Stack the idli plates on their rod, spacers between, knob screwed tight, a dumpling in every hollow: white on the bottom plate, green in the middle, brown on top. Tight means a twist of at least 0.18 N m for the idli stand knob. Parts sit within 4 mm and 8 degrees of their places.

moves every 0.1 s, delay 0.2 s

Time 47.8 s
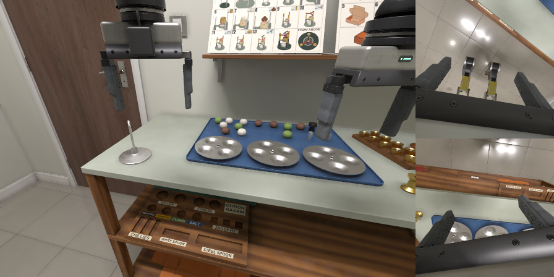C527 R561533317500600500401500488110e604487259 L476526330500600500599500512110e435484272 E493526

hold
R500498500 L500498500
R500494500e500494500 L500494500e500494500
R500487500e500487500 L500487500e500486500
R500481500e500481500 L500481500e500481500
R500477500e499479500 L500477500e501479500
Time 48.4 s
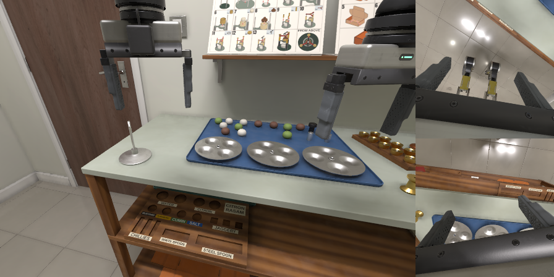C527 R561533317500600500401500488110e603488259 L476525330500600500599500512110e436485272 E493526

R500474500e499478500 L500474500e502479500
R500476500e499478500 L500476500e501479500
R500480500e500479500 L500479500e500479500
R500481500e500479500 L500481500e500479500
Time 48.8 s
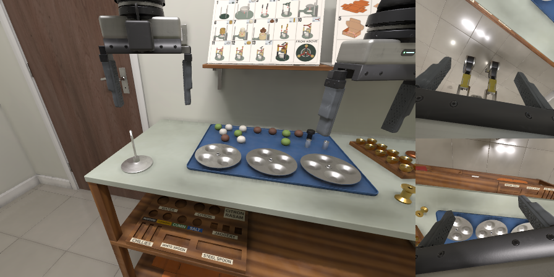C527 R561531317500600500401500488110e603488259 L476524330500600500599500512110e436485272 E493526

R500480500e500479500 L500480500e500480500
R500479500e500479500 L500479500e500480500
R500480500e501480500 L500481500e499480500
R500481500e501480500 L500481500e499480500
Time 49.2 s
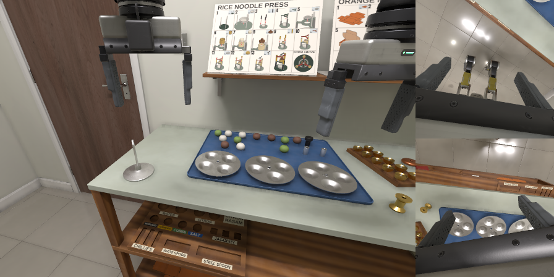C527 R561532317500600500401500488110e603488259 L476524330500600500599500512110e436485272 E493526

R500480500e500480500 L500479500e500480500
R500480500e500480500 L500479500e500480500
R500480500e500480500 L501481500e500480500
R500481500e500480500 L500481500e500479500
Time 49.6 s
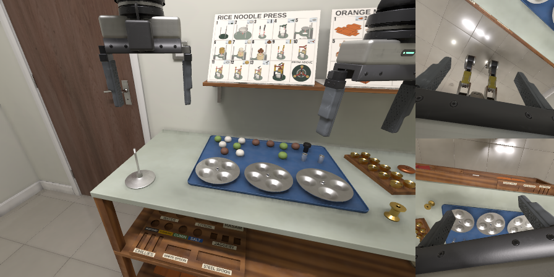C527 R561532317500600500401500488110e603488259 L476524330500600500599500512110e436485272 E493526

R500481500e500480500 L500480500e500479500
R500483500e501480500 L500482500e499479500
R500488500e502483500 L500488500e498482500
R500494500 L500495500
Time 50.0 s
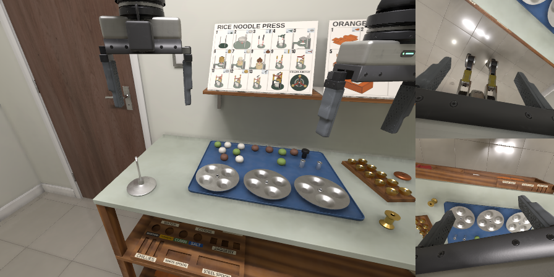C527 R561532317500600500401500488110e603488259 L476524330500600500599500512110e436485272 E493526

hold
hold
R500499500
hold
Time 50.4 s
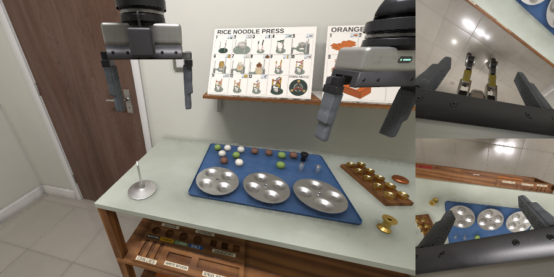C527 R561534317500600500401500488110e604487259 L476526330500600500599500512110e435484272 E493526

hold
R500500501
R501501503501501500500
R503503505503502500500
R505506508505502500500
R507508511507503500500
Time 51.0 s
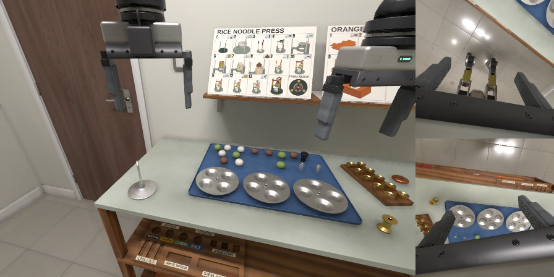C527 R561534317500600501401500488110e603487259 L476526330500600500599500512110e436484272 E493526

R508509514508504499500
R510511517510504499500
R511512519511504500500e507505495
R511513521513504501500e508505494
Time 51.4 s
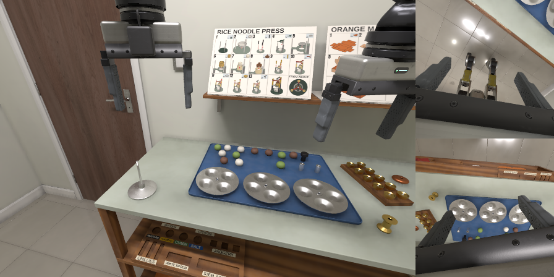C527 R564537322501600510400502493110e606489258 L476526330500600500599500512110e435484272 E493526

R511513522514504501500e509507494
R511513523516503501500e510509494
R509513524517502502500e511511493
R506513523518500503500e512512493
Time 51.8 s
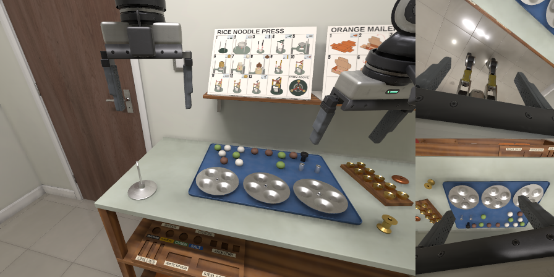C527 R569543331501596528400502499110e609492256 L476526330500600500599500512110e435484272 E493526

R502513522518498504500e512513493
R496512520518496506500e512514493
R490510517519493507500e513516493
R484506514520491508500e513517493
